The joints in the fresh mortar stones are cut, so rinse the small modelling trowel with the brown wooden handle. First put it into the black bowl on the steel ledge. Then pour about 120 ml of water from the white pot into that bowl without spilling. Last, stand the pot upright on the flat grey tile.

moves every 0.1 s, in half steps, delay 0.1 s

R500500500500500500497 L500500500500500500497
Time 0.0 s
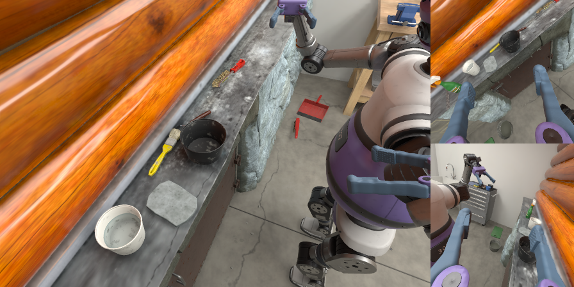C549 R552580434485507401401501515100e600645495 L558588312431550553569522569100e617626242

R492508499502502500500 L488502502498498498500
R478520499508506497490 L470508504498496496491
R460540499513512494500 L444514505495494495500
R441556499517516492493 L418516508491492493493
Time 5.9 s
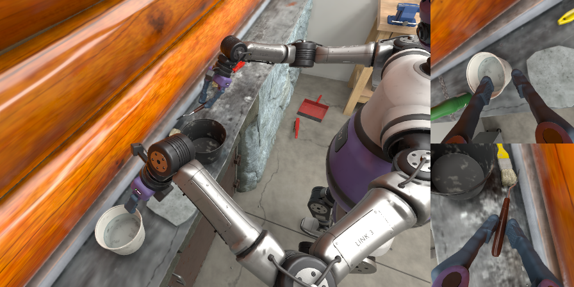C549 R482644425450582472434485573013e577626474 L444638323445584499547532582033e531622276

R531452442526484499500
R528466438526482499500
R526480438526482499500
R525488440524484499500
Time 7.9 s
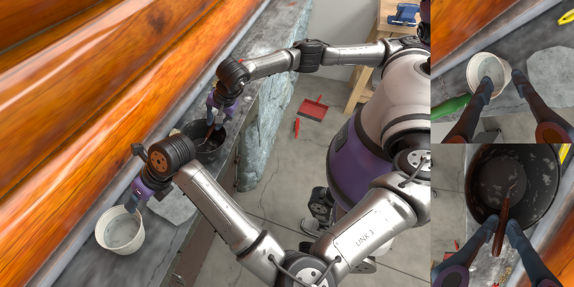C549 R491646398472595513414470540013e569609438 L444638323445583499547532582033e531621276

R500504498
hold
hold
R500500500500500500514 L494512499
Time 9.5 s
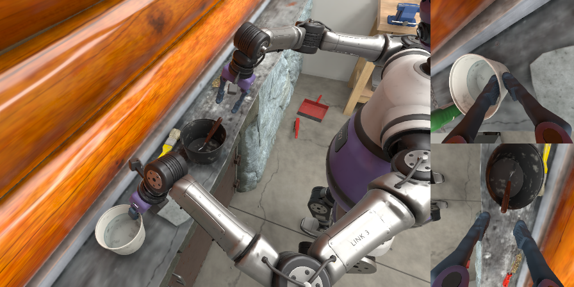C549 R502627401471596504419473552042e571600457 L439651323445584499547532582003e531626277

R596484542472520502509e542508610
R596484542472522502500e547524601
R596486542472522502508e550534590
R590486541472520502500
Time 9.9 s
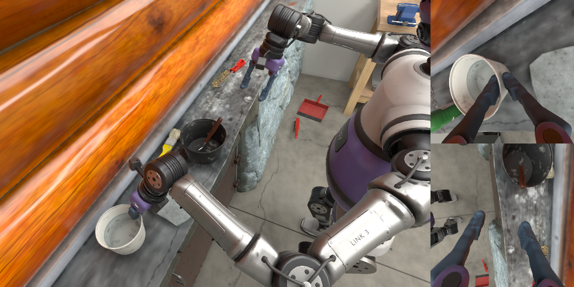C549 R526622411466593486430485570059e580605481 L439651323445584499547532582002e531626277

R583486538476518499503
R564488528482514498500
R542494517488508500500
R521498507492504499500
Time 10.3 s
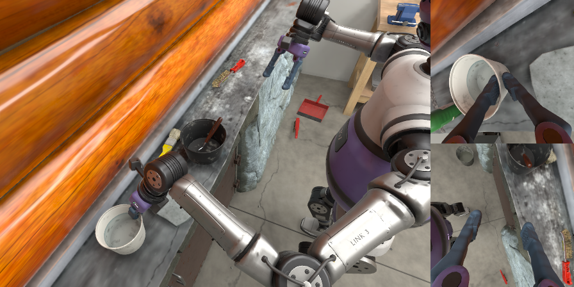C549 R543618419462589475441497580069e591610496 L439651323445584499547532582002e531626277

hold
hold
hold
hold
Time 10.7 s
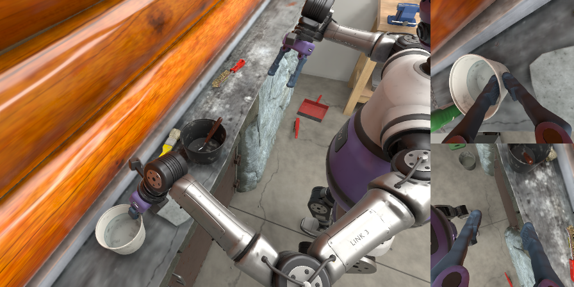C549 R546618420462588472442500581069e593611499 L439651323445584499547532582002e531626277

hold
hold
L500496500
hold
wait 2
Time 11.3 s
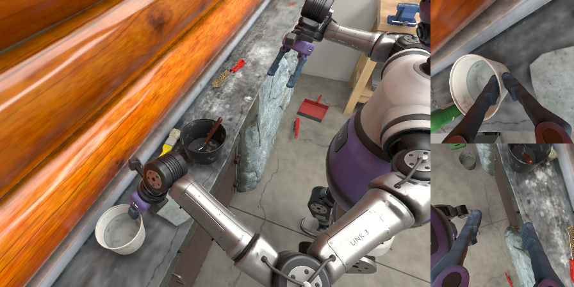C549 R546618420462588472442500581069e593611498 L439651323445584499547532582002e531626277

L502490502
L504482503
L509468509498504500500
L516458514498508500500
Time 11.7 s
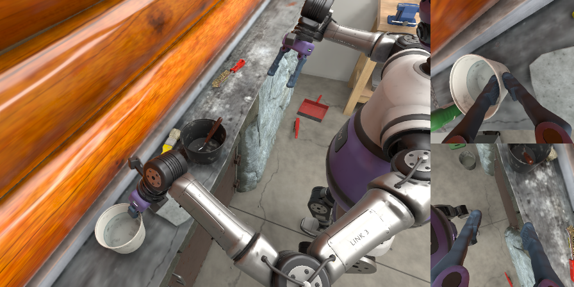C549 R546618420462588472442500581069e593611498 L439650323446584499547532582002e531625277

L523446523498510500500
L532440532500512500500
L542446545498514500500
L551454554498516500500
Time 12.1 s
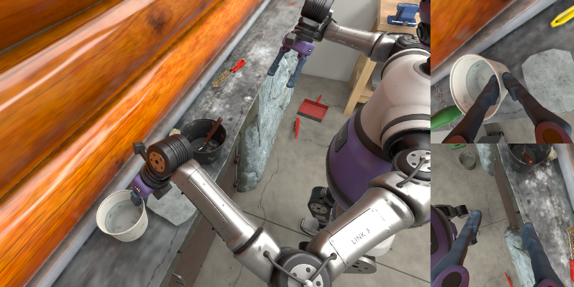C549 R546618420462588472442500581069e593611498 L444639328446584503553532579002e530622278

L558460561498518498500
L563466565498520498500
L565472568498520498500
L567474570498520496500
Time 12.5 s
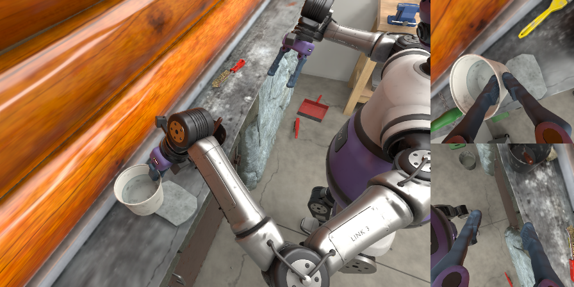C549 R546618420462588472442500581069e593611498 L455631339447585508562532572002e529620280

L567476570496520497500
L567478570494520497500
L567482570491520495500
L569486570491520493500e482468535
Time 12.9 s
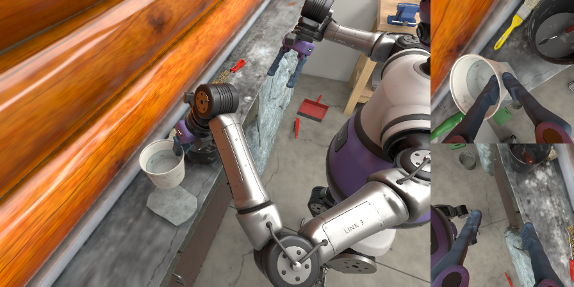C549 R546618420462588472442500581069e593611498 L471625356452587513574532559003e525619286

L567492568489520493500e485448528
Re498500502 L567496564487520492500e486440532
L562502561485518492500e487442542
L555504555483516492500e489450542
